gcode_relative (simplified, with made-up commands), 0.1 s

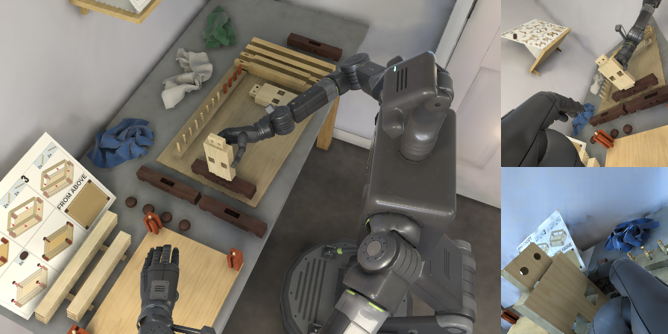R 489 -89 136, 25 94 -22, 97 -26 1, 74, tips 15 3 125, 21 92 126, 4 92 125, -13 93 122, -27 88 110. L 471 333 263, 23 -38 -90, -17 89 -42, 96, tips 15 12 123, 21 -106 124, 4 -106 125, -13 -107 122, -28 -104 102. Base. Camera 183 617 1223, 16 -53 -83, -97 -25 -3

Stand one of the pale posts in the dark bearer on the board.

T1 G91 G1 X0.0 Y0.1 Z-2.5 A0.0 B0.0 C0.0 S59.7
